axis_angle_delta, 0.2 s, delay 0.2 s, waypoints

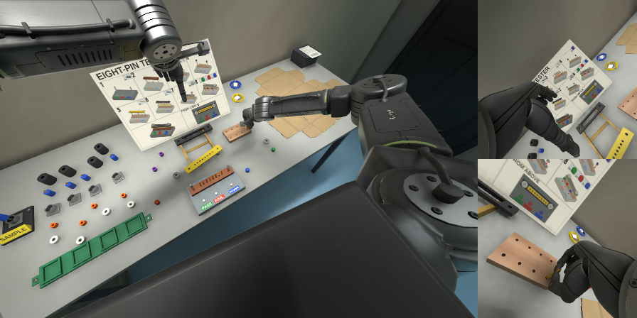R 580 -276 845, 0 0 -100, 100 -4 0, 0, tips 15 31 90, 16 44 91, 6 36 57, -8 34 51, -17 33 46. L 567 -47 1120, 0 0 -100, -100 0 0, 81, tips 13 10 103, 18 -89 104, 3 -90 105, -11 -90 102, -24 -88 86. Base. Camera 117 -29 1434, 47 -21 -86, -40 -92 0

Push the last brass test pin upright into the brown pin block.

right position: -5.0 5.7 6.8; rotation: 0.04 -0.10 0.99 12.5; thumb: 0.1 0.4 -0.2; index: 0.1 -0.4 -0.3; middle: 0.0 0.0 -0.4; ring: -0.1 0.0 -0.3; little: 0.0 0.1 -0.2
left position: 0.0 0.1 0.0; rotation: -0.83 -0.54 0.15 0.1
base: -0.1 0.0 0.0
